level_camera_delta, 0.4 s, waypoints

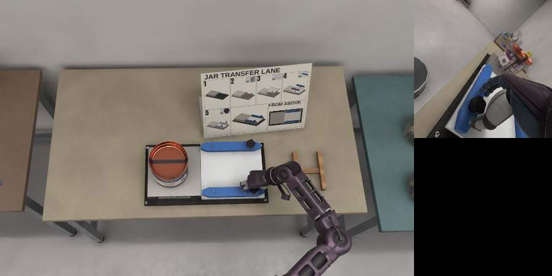R 212 1526 418, -1 100 0, -100 -1 1, 50, tips 12 8 104, 20 71 106, 5 71 106, -8 34 55, -18 33 50. Base. Camera 1608, 2 93 38, 100 -3 0

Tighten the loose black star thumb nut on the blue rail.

R501501499500500500501t500500500i500501500m500500500r500500500l501500499 B500500500
